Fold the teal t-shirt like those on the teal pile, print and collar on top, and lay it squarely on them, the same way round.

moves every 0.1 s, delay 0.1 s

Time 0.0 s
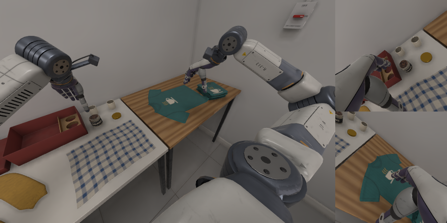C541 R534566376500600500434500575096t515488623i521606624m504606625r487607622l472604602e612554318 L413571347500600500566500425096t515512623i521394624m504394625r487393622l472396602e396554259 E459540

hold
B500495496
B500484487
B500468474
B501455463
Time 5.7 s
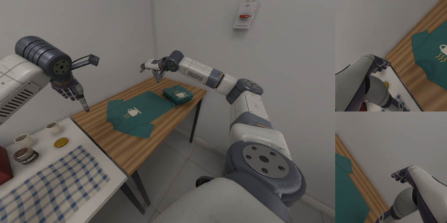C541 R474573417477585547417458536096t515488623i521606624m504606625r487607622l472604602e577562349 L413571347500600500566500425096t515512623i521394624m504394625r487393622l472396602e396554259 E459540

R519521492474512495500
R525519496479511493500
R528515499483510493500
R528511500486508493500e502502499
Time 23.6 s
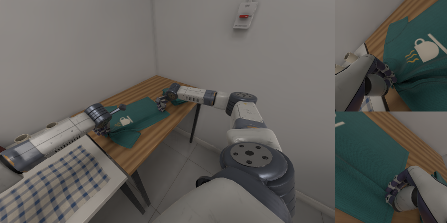C541 R490630407500600500435500576000t516542622i521557625m504556624r488552622l472554609e578574348 L421622350500600500571500430000t513442617i521446624m502446624r488449622l472447610e398569260 E459540

R501490501 L500497500
R501485501 L500494500
R501480501501500500500 L501492499501501500500
R501477501502500501500 L501490498501501501500
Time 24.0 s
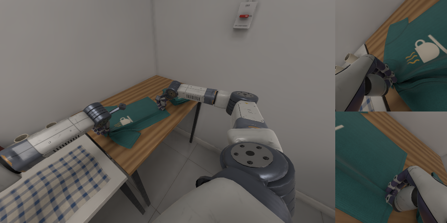C541 R490626407500600500435500576000t516542622i521557625m504556624r488552622l472554609e578573347 L421620350500600500570500429000t513442617i521446624m502446624r488449622l472447610e398569259 E459540

R501474500502500502500 L502487498502501502500
R502472499 L502483498502501502500
R503469500502500502500 L503478498502501502500
R503467500503499503500 L504474498502501503500
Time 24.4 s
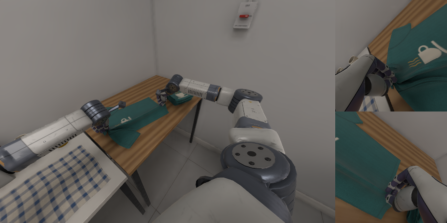C541 R491616407498600502435497576000t516542622i521557625m504556624r488552622l472554609e580571347 L422614349498600502569503428000t513442617i521446624m502446624r488449622l472447610e397567258 E459540

R503474500503499502500 L504478498502501502500
R502486500 L502488498
L500497499e498495498
hold
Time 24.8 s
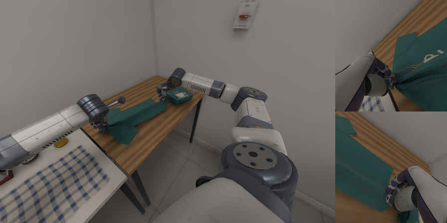C541 R492607407496600505434493575000t516542622i521557625m504556624r488552622l472554609e582568346 L423607349496600505568506427000t513442617i521446624m502446624r488449622l472447610e396563258 E459540

hold
hold
hold
hold
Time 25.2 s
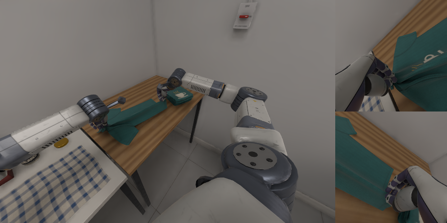C541 R492608407496600505434493575000t516542622i521557625m504556624r488552622l472554609e582568346 L423608349496600505568506427000t513442617i521446624m502446624r488449622l472447610e396563258 E459540

hold
hold
hold
hold
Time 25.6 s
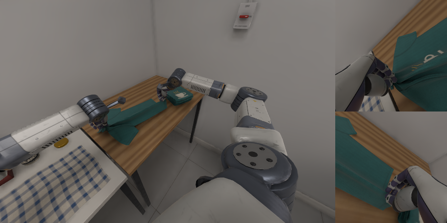C541 R492608407496600505434493575000t516542622i521557625m504556624r488552622l472554609e582568346 L423608349496600505568506427000t513442617i521446624m502446624r488449622l472447610e396563258 E459540

hold
R501487498502500502500 L502487498502501502500
R503474497504500504500 L504474495504501504500
R507466494505499504500 L508466491505501505500
R510466490504499504500 L511466488505502504500
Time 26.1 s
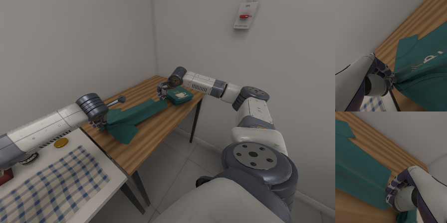C541 R492604407494599508435490575000t516542622i521557625m504556624r488552622l472554609e584567345 L424603348493600507568510427000t513442617i521446624m502446624r488449622l472447610e395561257 E459540

R512466488504499504500 L513467486504502504500e497480496
R514466486504499504500 L515467483504502504500
R516467484504499504500 L517466481504501504500
R519467482504500504500 L519466479504501504500
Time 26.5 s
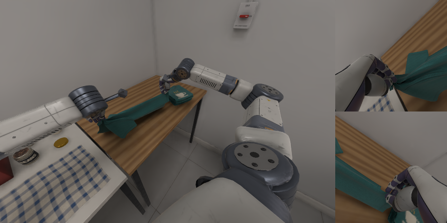C541 R496590402488598514434482573000t516542622i521557625m504556624r488552622l472554609e591563341 L428590343488598514565518426000t513442617i521446624m502446624r488449622l472447610e394553256 E459540

R520467481504500504500 L520467478504501504500
R520466480505499504500 L521467477504502504500
R519465480504499504500 L522465478504502504500e505467497
R520462479504499504500 L522462478504502504500e508449492
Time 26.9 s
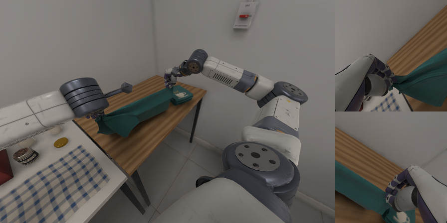C541 R504576395483596520435473571000t516542622i521557625m504556624r488552622l472554609e600557333 L436576335483596520562527427000t513442617i521446624m502446624r488449622l472447610e394546255 E459540

R520461480504499504500 L521460478504501504500e512438487
R519461480504499504500e516495480 L520461478504501504500e514443485
R517462482504499504500e513498483 L519463480505501504500e515448483
R515465484504499504500e511499485 L517465482504502503500e514459485
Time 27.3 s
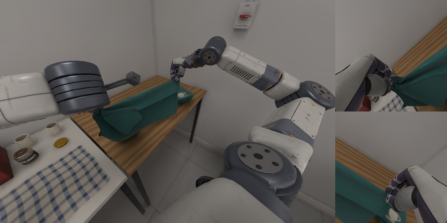C541 R511561388477594525436466569000t516542622i521557625m504556624r488552622l472554609e607553325 L444561326478594527559535427000t513442617i521446624m502446624r488449622l472447610e398525251 E459540

R513467488504499504500e509499488 L515467485504502503500e513466485
R511470489504499504500e506500491 L512470487504502503500e513468483
R508474493504500504500 L509474490505501504500e511473485
R505477495504500504500 L506477493505501504500e508481489
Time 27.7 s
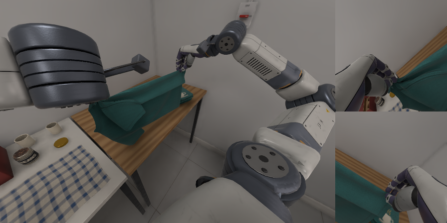C541 R516548382471591531437458566000t516542622i521557625m504556624r488552622l472554609e611553320 L450548320474591533556542428000t513442617i521447624m502446624r488449622l472447610e404510245 E459540

R502487498503500503500 L503486496
R500495500
hold
L500500501
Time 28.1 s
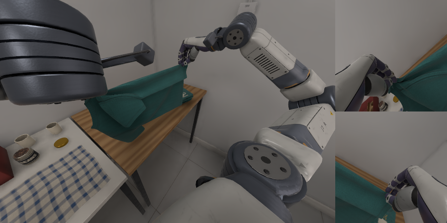C541 R518542381468588534439453564000t516542622i521557625m504556624r488552622l472554609e612553318 L452541318472588537553547430000t513442617i521447624m502446624r488449622l472447610e406505242 E459540

hold
hold
hold
hold
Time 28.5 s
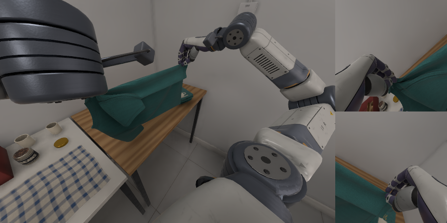C541 R517542381468588534439453564000t516542622i521557625m504556624r488552622l472554609e612553318 L452541318472588537553547430000t513442617i521447624m502446624r488449622l472447610e406505242 E459540

hold
hold
hold
hold
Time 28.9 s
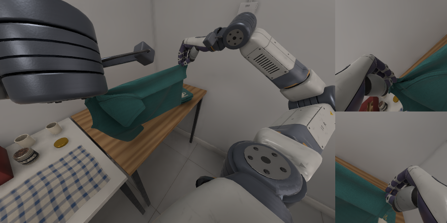C541 R517542381468588534439453564000t516542622i521557625m504556624r488552622l472554609e612553318 L452541318472588537553547430000t513442617i521447624m502446624r488449622l472447610e406505242 E459540

hold
hold
hold
hold
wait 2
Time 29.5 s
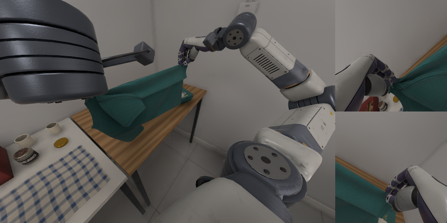C541 R517542381468588534439453564000t516542622i521557625m504556624r488552622l472554609e612553318 L452541318472588537553547430000t513442617i521447624m502446624r488449622l472447610e406505242 E459540

hold
R501502499499500499500 L501503498499500500500
R503506497 L503506497498500499500
R505509495498500498500 L505509495498500498500
R507511493497500498500 L507511493498500498500
R509513491497499497500 L509513491497500498500e505495499
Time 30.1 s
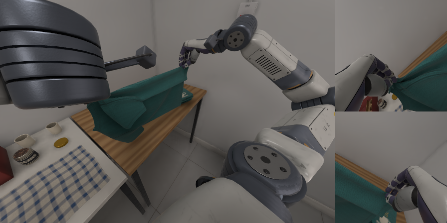C541 R519544380469589532438455565000t516542622i521557625m504556624r488552622l472554609e613553317 L453544317473590535554544429000t513442617i521447624m502446624r488449622l472447610e406506243 E459540

R510513490497500497500 L510513490497499498500e509489496
R510512490497500497500 L510512490497499498500e508490497
R509512491497500498500 L509512490497499498500
R507512493498500498500 L507511493497500498500
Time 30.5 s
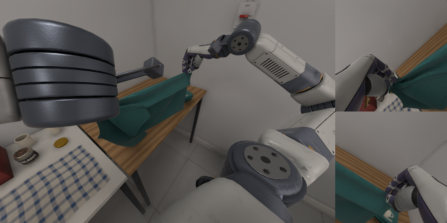C541 R523549376473592529437460566000t516542622i521557625m504556624r488552622l472554609e616552312 L457549313475592532556540428000t513442617i521447624m502446624r488449622l472447610e409503242 E459540

R505511494498500498500 L505510495497500498500
R504509496498500498500 L503509496498500498500
R502508497 L502508497498499499500
R500507500 L500507500
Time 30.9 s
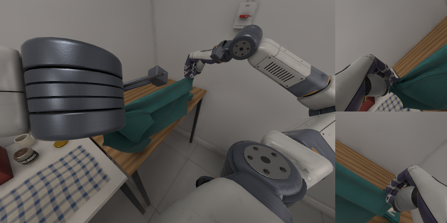C541 R525553374475593526436464567000t516542622i521557625m504556624r488552622l472554609e618552307 L459553311478593529557536426000t513442617i521447624m502446624r488449622l472447610e409504244 E459540

R498506502 L498506503
R496506505 L496507505
R493507508 L493508507
R490508511 L490508510500499500500
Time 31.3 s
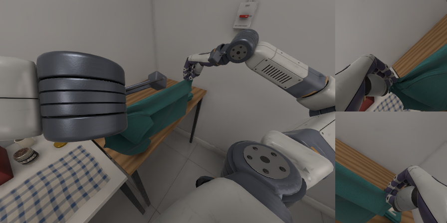C541 R524556375475593526435464567000t516542622i521557625m504556624r488552622l472554609e618552307 L458556312478593528558536426000t513442617i521447624m502446624r488449622l472447610e409505245 E459540

R488509512 L488508512
R486510514 L486509514
R485511515 L485511515
R483513517 L483513517e493509502
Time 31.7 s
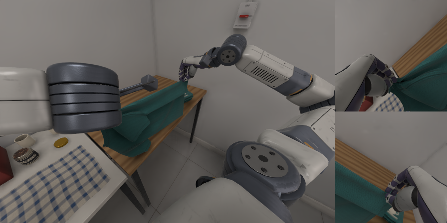C541 R519560380475593526435464567000t516542622i521557625m504556624r488552622l472554609e615552312 L453559317477594527558535427000t513442617i521447624m502446624r488449622l472447610e407508246 E459540

R482515519 L482516519501499500500e492511503
R481518520 L481518520e489519506
R480521521 L480521521e489522507
R479523522500500499500 L479524522499500499500e490520506
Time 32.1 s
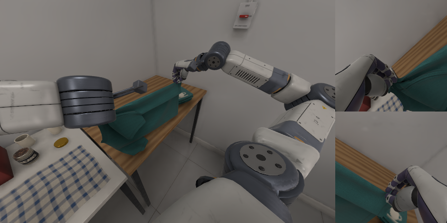C541 R512566387475593526435464567000t516542622i521557625m504556624r488552622l472554609e610553320 L446566324477593528559536428000t513442617i521447624m502446624r488449622l472447610e403513248 E459540

R480524521499500498500 L479524521
R487516514l500499500 L486516513499500499500
L494507505
R500500500 L500500500
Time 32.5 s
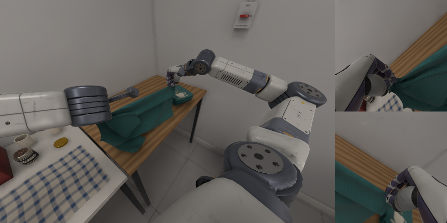C541 R505574394477594525435466568000t516542622i521557625m504556624r488552622l472554609e605555328 L440574331479594526560534427000t513442617i521447624m502446624r488449622l472447610e400520249 E459540

hold
hold
hold
hold
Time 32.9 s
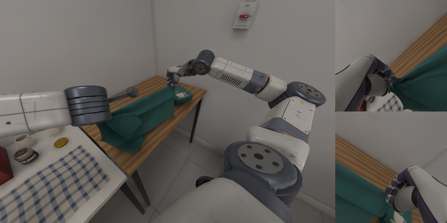C541 R505574394477594525435466568000t516542622i521557625m504556624r488552622l472553609e604556329 L439574331478594526560534427000t513442617i521447624m502446624r488449622l472447610e400521250 E459540

R500499500
hold
hold
hold
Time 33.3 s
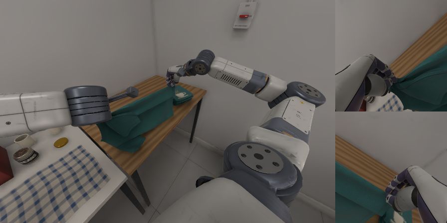C541 R505574394477594525435466568000t516542622i521557625m504556624r488552622l472553609e604556329 L439574331478594526560534427000t513442617i521447624m502446624r488449622l472447610e400521250 E459540

hold
R500500500
hold
hold
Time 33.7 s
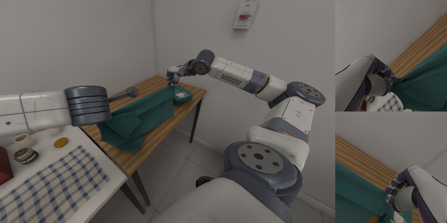C541 R505574394477594525435466568000t516542622i521557625m504556624r488552622l472553609e604556329 L439574331478594526560534427000t513442617i521447624m502446624r488449622l472447610e400521250 E459540

hold
hold
hold
hold
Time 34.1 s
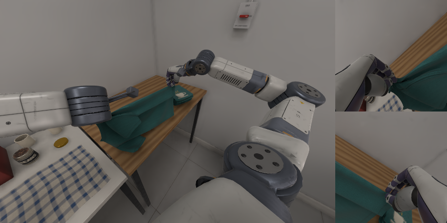C541 R505574394477594525435466568000t516542622i521557625m504556624r488552622l472553609e604556329 L439574331478594526560534427000t513442617i521447624m502446624r488449622l472447610e400521250 E459540

hold
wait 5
R499501502 L499501501
R492506508 L492506508
R485513516 L484512516
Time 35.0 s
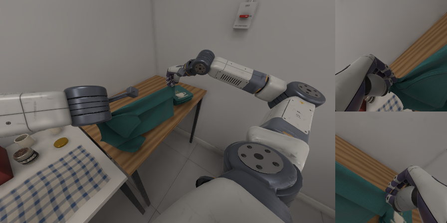C541 R505574394477594525435466568000t516542622i521557625m504556624r488552622l472553609e604556329 L439574331478594526560534427000t513442617i521447624m502446624r488449622l472447610e400521250 E459540

R479519522499500500500 L479518522
R477522524 L478522524499499499500e496515505
R477524523499500499500 L478524523e497515506
R479525522 L478525522e497518507
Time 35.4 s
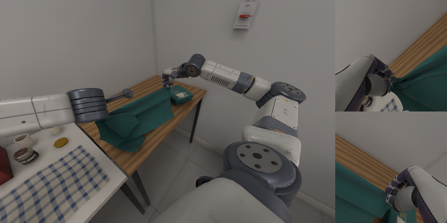C541 R498580401477594524435467568000t516542622i521557625m504556624r488552622l472553609e597559336 L432580339479594525560533427000t513442617i521447624m502446624r488449622l472447610e398526251 E459540

R479528523499500499500 L478528522499500499500e497520507
R478530523499500499500 L477530523e498521508
R477531524499500498500 L477532524498499498500e500522509
R477532523499501498500 L478532523e501523510
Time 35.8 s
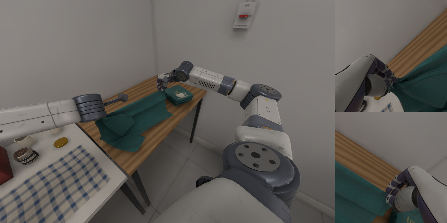C541 R489591411478595522434469568000t516542622i521557625m504556624r488552622l472553609e587564343 L423591348480595524561531427000t513442617i521447624m502446624r488449622l472447610e397533254 E459540

R478533523499501498500 L479533523498499498500e502524510
R479532522498500498500 L479532522r500501500e503524510
R480532522e470511512 L479532522499500499500e505523510
R479531521499500499500 L479531521499500498500
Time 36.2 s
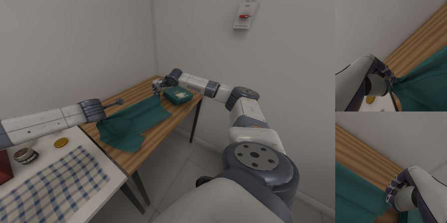C541 R480604420481596520433473569000t516542622i521557625m504556624r488552622l472553609e576570349 L415604357482596521563528427000t513442617i521447624m502446624r488449622l472447610e398543258 E459540

R480529521499500499500 L480529521498500498500
R480528520498500498500 L480528520498499498500
R482525519 L482526520
R483522518499501498500 L483523518499500499500
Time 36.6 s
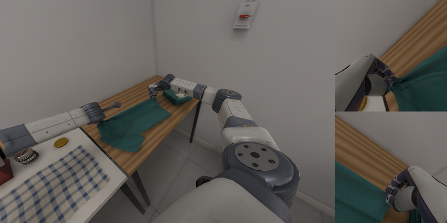C541 R472616428483597517433476570000t516542622i521557625m504556624r488552622l472553609e563575353 L407616365484597518564524427000t513442617i521447624m502446624r488450622l472447610e401552263 E459540

R485519516499501498500 L485519516499500499500
R486516514499500498500 L487515515499499498500e511522507
R488513513 L488512513e510525507
R489510511 L490510511e509523505
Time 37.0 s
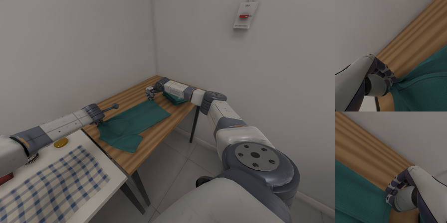C541 R466624434486598515432479570000t516542622i521557625m504556624r488552622l472553609e550578355 L400624371486598516564521427000t513442617i521447624m502446624r488450622l472447610e405561266 E459540

R492506509 L492507508e507517504
R494504506 L494505506e506511503
R497502503 L497503503e504506503
hold
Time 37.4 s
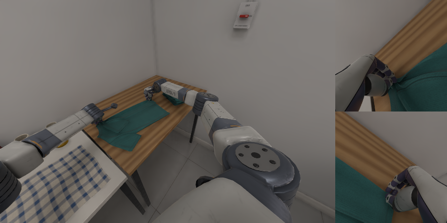C541 R462627438486598515432479570000t516542622i521557625m504556624r488552622l472553609e543579355 L397627375487598516565521427000t513442617i521447624m502446624r488450622l472447610e409568268 E459540

hold
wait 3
Lt506483489
Rt500506498i500493498m501498500r500501500l500502500 Lt505491495i499512495m502506498r500498500l500499500
Rt499499501i500497499m500500501r500504500l500505500 Lt503508503i500503499m502501500r500495500l500496500
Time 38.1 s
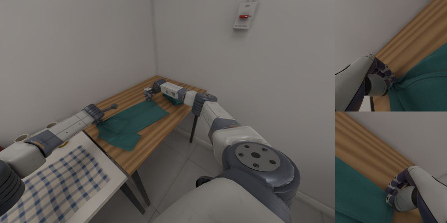C541 R462628438486598515432479570000t516542622i521557625m504556624r488552622l472553609e542579355 L397628375486598516565521427000t513442617i521447624m502445624r488450622l472447610e409569268 E459540

Rt499495502i500501500m500502501r500506500 Lt502520507i500497501m502498501r500493500l500495500
Rt499494502l500505500 Lt502523508i500496501m502497501l500495500
Rt499495501 Lt502526509i499496501m501496501
Rt499495500i500504500m500503500r500504500l501505500 Lt502533509i499493501m501492501r500496500l500495500
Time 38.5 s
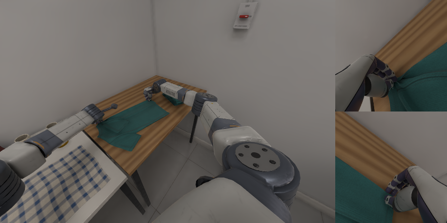C541 R462628438486598515432479570005t515537624i521557625m504557625r488558622l472559609e542579355 L397628375486598516565521427000t514445617i522445625m504445625r488443622l472441610e409569268 E459540

Ri500503500m500503500 Lt502537508i499492500m501491500
Rt500498500 Lt501515502i500496500m501496500
Rl500501500 Lt499496499i500500499m500501500
Rt500497500i500503500m500504500r500503500l500503500 Lt499493499i500499500m499499500r500496500l500497500
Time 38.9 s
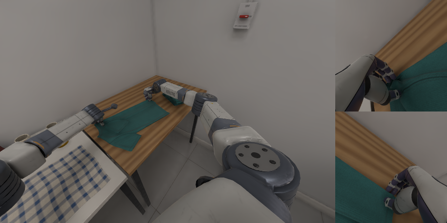C541 R462628438486598515432479570012t515533624i521560625m504560625r488561622l473563609e542579355 L397628375486598516565521427025t516477626i521438625m505438625r488439622l472437610e409569268 E459540

Rt500497500m500503500 Lt499495499l500497500
hold
Li500499500m500499500
Rt500496500i500504500m500504500r500504500l500504500 Lt500503500i500496500m500496500r500497500l500496500
L500499500
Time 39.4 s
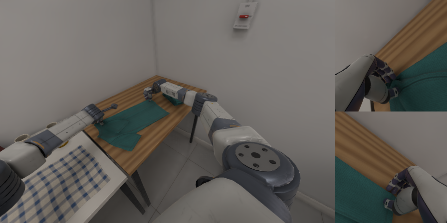C541 R462628438486598515432479570018t515530624i521563625m504563625r488564622l473566609e542579355 L397628375486598516565521427019t515470625i521437625m504437625r488436622l472434610e409569268 E459540

R500499501t500494500i500506500m500506500r500506500l500505500 Lt500505500i500495500m500495500r500495500l500495500e499504499
R500498501l500504500 L500498500t500504500i500496500m500496500r500496500l500496500
R500497500t500495500i500505500m500505500r500505500l500505500 L500498500t500505500i500495500m500495500r500495500l500495500e499506498
R500496500m500503500 L500496500e499504499
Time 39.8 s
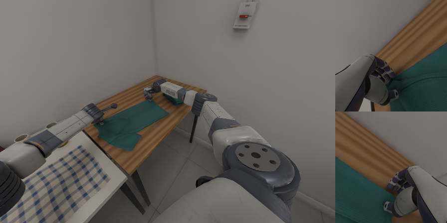C541 R462627438486598515432479570029t515525624i521569625m504569625r488570622l473571609e542579355 L397627375487598516565521427029t515475625i521432625m504431625r488431622l472429610e409569268 E459540

R500495500 L500496500e499504498
R500492500 L500493500e499501500
R500490500 L500490500e498500498
R501485499 L501485499
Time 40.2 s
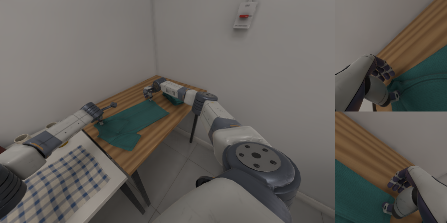C541 R462625438486598515432479570035t514522624i521572625m504572625r488573622l473575609e543578355 L397625375486598516565521427035t515478625i521428625m504428625r488428622l472426610e408571267 E459540

R502482497 L502481498
R505478495 L505478496
R507476492 L508476493
R511476489 L512476489
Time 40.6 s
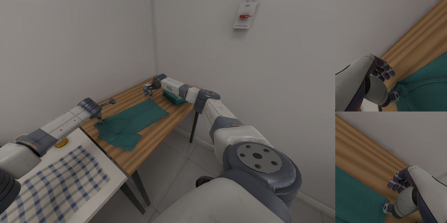C541 R463619437486598516432479570035t514522624i521572625m504572625r488573622l473575609e545576356 L398618375486598516565521427036t515478625i521428625m504428625r488428622l472426610e406568266 E459540

R513479487 L513478487
R510486490 L509486491
R504494495499500500500 L504495496499500500500
L500500500
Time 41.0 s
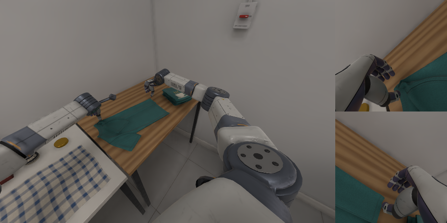C541 R467610433486598516432479570035t514522624i521572625m504572625r488573622l473575609e553573356 L402610371486598516565521427036t515478625i521428625m504428625r488428622l472426610e402564264 E459540

hold
hold
L502504499499500499500
L504508499497499497500
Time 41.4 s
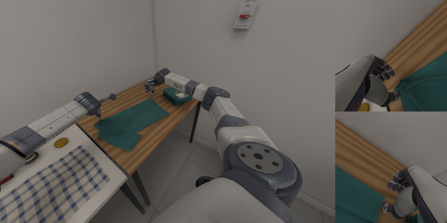C541 R467610433486598515432479571035t514522624i521572625m504572625r488573622l473575609e554573355 L402610370486598515565521427036t515478625i521428625m504428625r488428622l472426610e402564264 E459540

L506513499496499496500
L507515499495499496500
L508517498495500496500
L508517498495500495500
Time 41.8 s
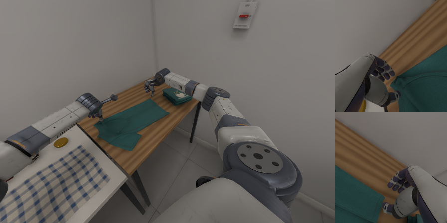C541 R467610433486598515432479571035t514522624i521572625m504572625r488573622l473575609e553573355 L404614370490599511566514427036t515478625i521428625m504428625r488428622l472426610e404566265 E459540

L507517498495500495500
L507516498495499495500
L506514498495499496500
L505511499496499497500e507502504
